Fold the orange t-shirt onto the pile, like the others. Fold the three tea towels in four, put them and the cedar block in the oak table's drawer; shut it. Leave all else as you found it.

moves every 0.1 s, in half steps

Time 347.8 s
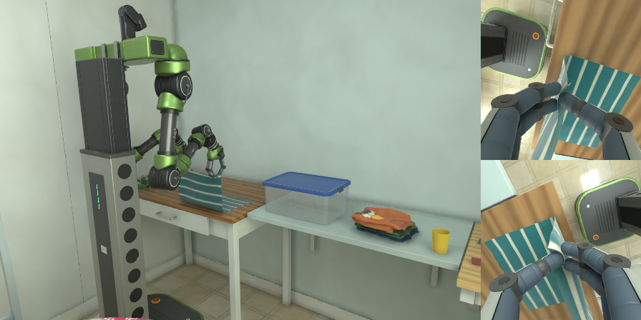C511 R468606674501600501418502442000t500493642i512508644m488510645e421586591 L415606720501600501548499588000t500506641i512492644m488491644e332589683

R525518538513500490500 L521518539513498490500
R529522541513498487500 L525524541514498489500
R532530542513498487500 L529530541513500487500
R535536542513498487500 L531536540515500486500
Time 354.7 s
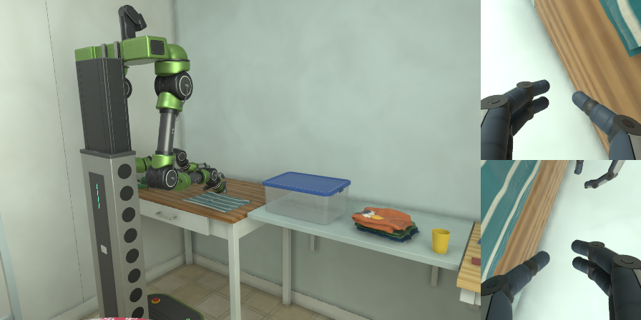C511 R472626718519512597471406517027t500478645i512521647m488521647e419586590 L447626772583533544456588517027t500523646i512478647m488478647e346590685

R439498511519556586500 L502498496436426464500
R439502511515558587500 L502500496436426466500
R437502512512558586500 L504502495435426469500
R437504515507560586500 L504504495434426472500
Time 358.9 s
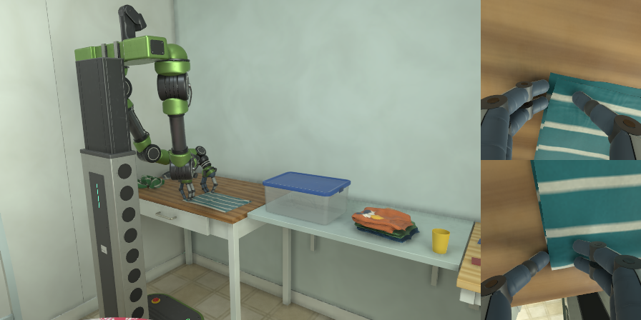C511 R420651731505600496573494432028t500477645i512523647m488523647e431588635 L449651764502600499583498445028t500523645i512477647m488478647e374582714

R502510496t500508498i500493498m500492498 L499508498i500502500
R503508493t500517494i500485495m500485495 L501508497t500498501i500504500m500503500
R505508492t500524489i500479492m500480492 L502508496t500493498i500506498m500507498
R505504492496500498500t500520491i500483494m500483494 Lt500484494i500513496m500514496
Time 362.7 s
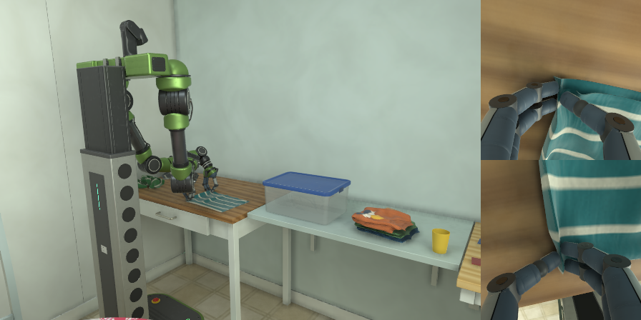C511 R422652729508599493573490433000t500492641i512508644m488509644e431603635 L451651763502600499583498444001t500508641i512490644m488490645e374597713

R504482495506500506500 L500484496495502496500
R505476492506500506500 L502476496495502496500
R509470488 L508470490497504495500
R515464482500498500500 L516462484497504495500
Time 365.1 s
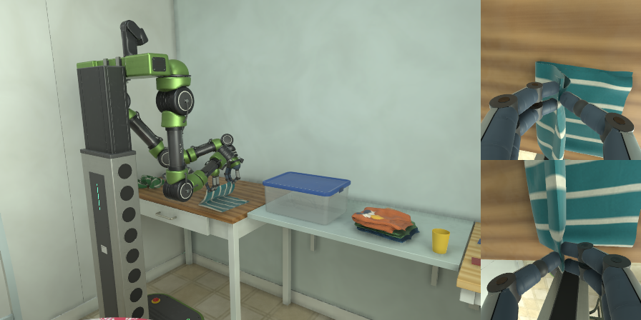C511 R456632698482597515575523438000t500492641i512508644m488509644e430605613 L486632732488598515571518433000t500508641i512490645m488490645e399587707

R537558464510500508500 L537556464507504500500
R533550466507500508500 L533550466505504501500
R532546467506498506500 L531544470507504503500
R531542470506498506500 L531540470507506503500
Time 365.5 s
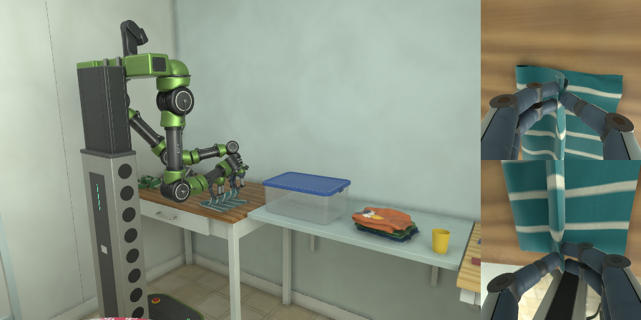C511 R462640693477595519574530439000t500492641i512508644m488509644e427605611 L492640727487597518570522432000t500508641i512490645m488490645e403585704

R529540471506498506500 L529540471507506503500
R527538472507498508500 L527538472507506503500
R526536473507498508500 L526534473507504503500
R523532477506498506500m500486494 L522530478507504503500
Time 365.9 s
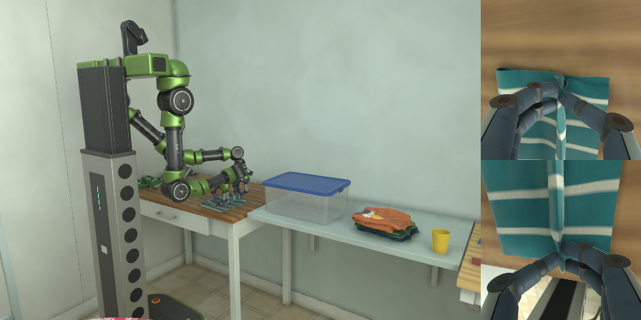C511 R467647688473593523573535441000t500492641i512508644m488509644e427605612 L497647723485596523567526431000t500507641i512490645m488490645e409581702

R514522485505500504500 L514520485
R507510491
hold
hold
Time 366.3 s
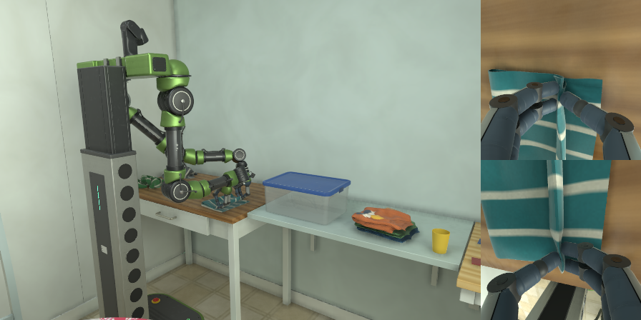C511 R469649687472593525572537442000t500492641i512508644m488509644e427605612 L498649721485596524566528430000t500507641i512490645m488490645e411578701

hold
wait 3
R497498502
hold
hold
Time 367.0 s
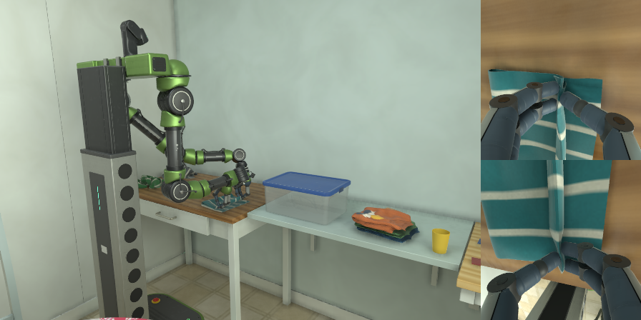C511 R469649687472593524572537442000t500492641i512508644m488509644e427605612 L498649721485596524566528430000t500507641i512490645m488490645e411578701

hold
R497502499 L499500498t500484492
R499502498t500510496i500492497m500491497 L501502497t500490496i500510496m500510496
R501504495t500499501i500502501m500501500 L501502495t500502501i500500499m500500499
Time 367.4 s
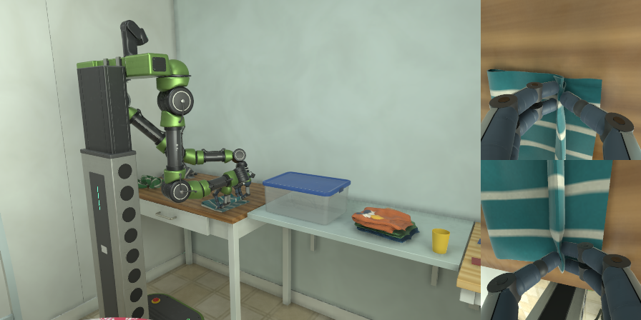C511 R469649687472593524572537442000t500492642i512508644m488509645e427605612 L498649721485596524566528430001t500508642i512489645m488490645e411578701

R507502491t500489504i500510503m500509502 L505502492t500511504i500493502m500492502
R510502489t500485504i500513502m500513502 L509500488t500515504i500489502m500488502
R513502487t500486503i500512502m500512502 L512500486t500515503i500489502m500489502
R513502487t500494501i500506501m500506501 L514500485t500507501i500494501m500494501
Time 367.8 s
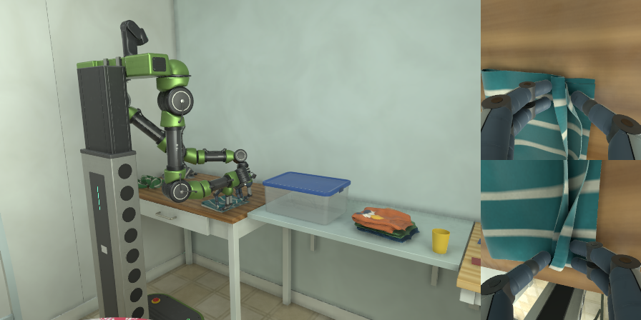C511 R471650685472593525572537442025t500478646i512520646m488520646e427605613 L500649719485596524566528430026t500522646i512479647m488480647e413577701

R513500487 L512500486t500502500i500498500m500498500
R510500489 L508500490
L504498495
Ri500502501m500502501
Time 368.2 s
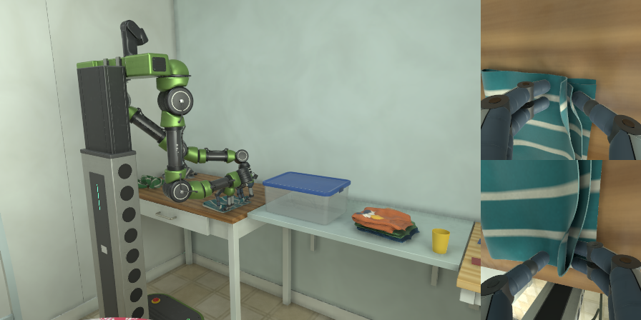C511 R473650684472593525572537442025t500477646i512519646m488520646e428605613 L502649718485596524566528430026t500522645i512479647m488479647e415575700

Rm500503501
Ri500503501
hold
Ri500504500m500504501
L497498499
R501494497 L501494497
R504490495499500498500m500504501 L503488493
R512488488492500491500i500503501 L512486488493500492500
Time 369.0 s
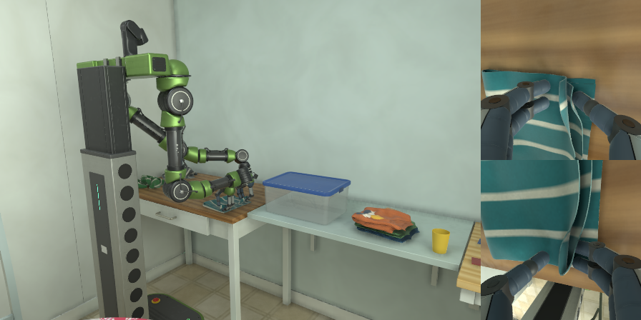C511 R473649683472593524572537442027t500477646i512522646m488522647e428605613 L502649717485596524566528430026t500522645i512479647m488479647e416574700

R516488484485500483500i500500501m500501500 L518486483485500483500
R521492480478500476500i500498500m500499500 L521492480478500476500
R522498478477500474500m500498500 L520498479477500474500
R523502479483500480500 L521502480483500480500
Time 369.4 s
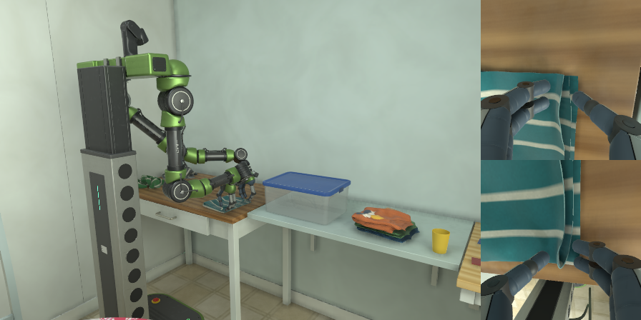C511 R477648680482597515576523439028t500477646i512522647m488522647e428605613 L506648714495599515568514428027t500523646i512479647m488479647e413577701

R519504482493500488500 L518504480
R514490485504500491500 L515490486
R506472490512500488500 L508472490
R495448496519500484500 L497448499
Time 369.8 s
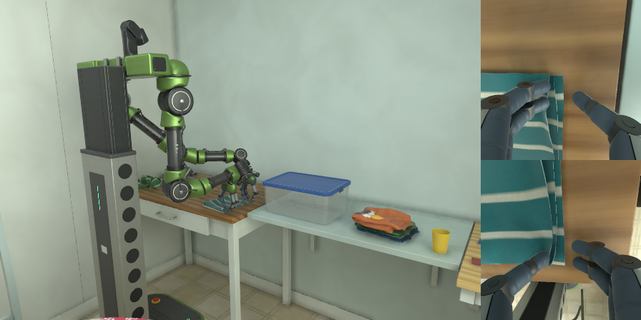C511 R480647678489598514577517439027t500477646i512521647m488521647e427605612 L509647712500599511569508428027t500523646i512479647m488479647e413577701

R489436502521500480500 L490434503
R489446504519500484500 L490446506
L493468504
hold
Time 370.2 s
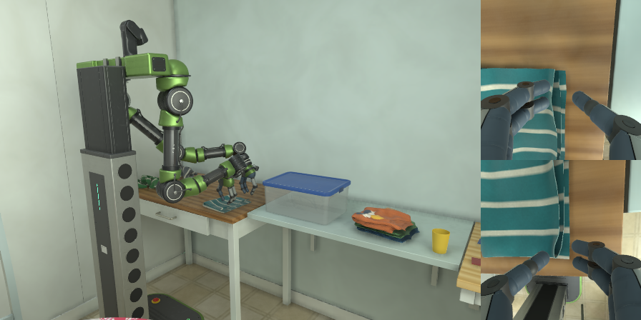C511 R479639678498597524579516440027t500477646i512521647m488521647e422604609 L508638712500599511569508428027t500523646i512479647m488479647e411578701

hold
hold
hold
R492512510489500493500 L484512500496500493500
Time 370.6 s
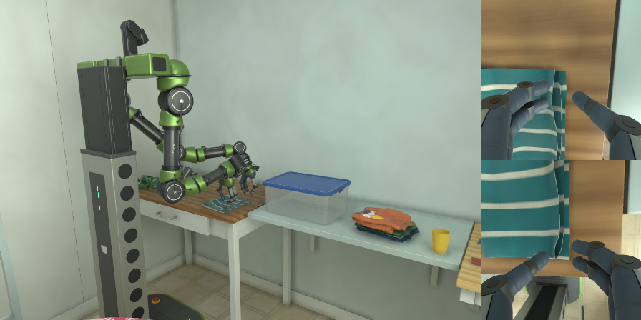C511 R479639678498597525579517441027t500477646i512521647m488521647e422604609 L508638712500599511569508428027t500523646i512479647m488479647e412578701

R489528516480498486500 L475528501491500489500
R491542517472498480500 L475544501486500485500
R498544508471498478500 L489546497486500485500
R505540497474500480500 L503542493489500486500
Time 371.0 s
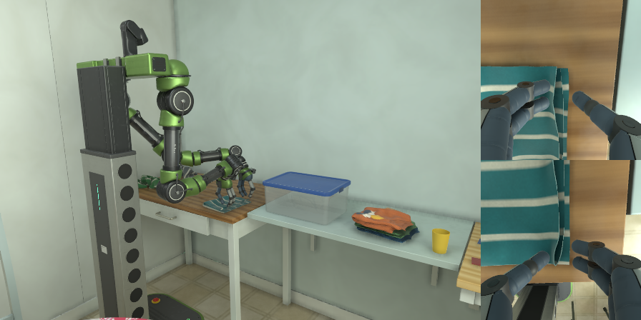C511 R478644680507599511580502440027t500477646i512521647m488521647e423604608 L506644712507600505569499428027t500523646i512479647m488479647e406583701

R513534487480500486500 L512536486491500489500
R518528483488500491500 L519528482
R519522482 L518522480497500495500
R513514487 L514514485
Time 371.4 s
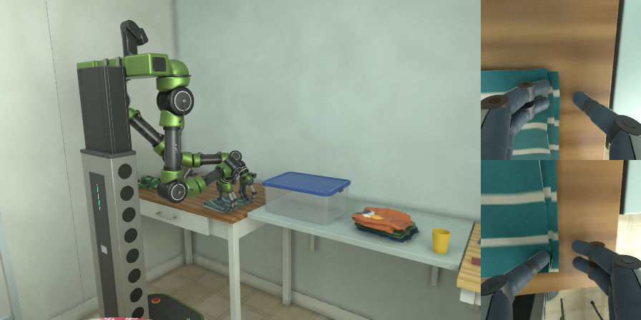C511 R481649678513599503580491440027t500477646i512521647m488521647e424604609 L508649710511599501569493428027t500523646i512479647m488479647e407582701

R508506493
R501496497 L501496497
R499484498 L497484499
R498458501 L497458502
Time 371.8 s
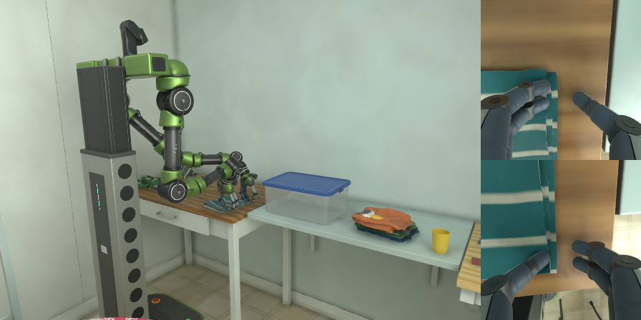C511 R482650677513599502580491440027t500477646i512521647m488521647e424604609 L510650709512599501569492428027t500523646i512479647m488479647e408582701

R497436502t500501500 L495438503
R495444503 L495442503
R494466501
hold
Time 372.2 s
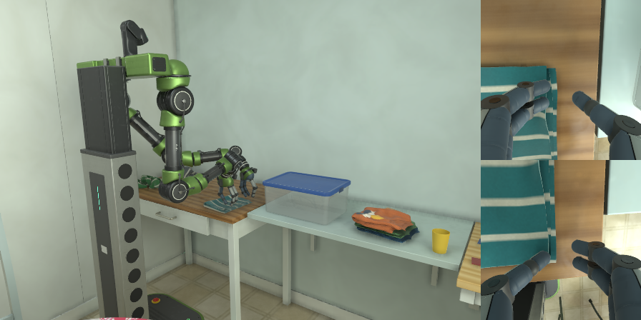C511 R482641677513599502580491440026t500478646i512521647m488521647e425605610 L509641709512599501569492428027t500523646i512479647m488479647e406583701

hold
hold
hold
R502482508505482485500 L467478531521518485500
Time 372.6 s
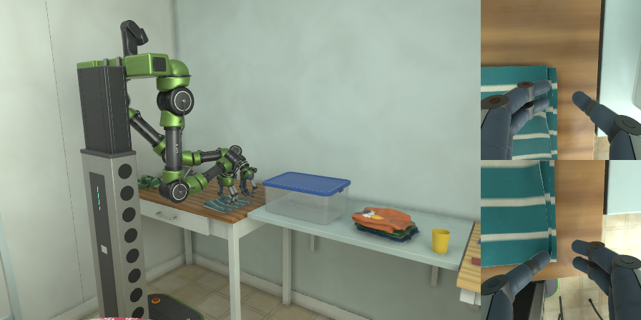C511 R482641677513599502580491440026t500478646i512521647m488521647e425605610 L509641709512599501569492428027t500523646i512479647m488479647e406583701

R506466515510462471500 L438458560544538472500
R509454523513446460500 L411444586562552460500
R509450527514440454500t500499500 L403438591569558459500
R510452532513438455500 L403440591572558461500
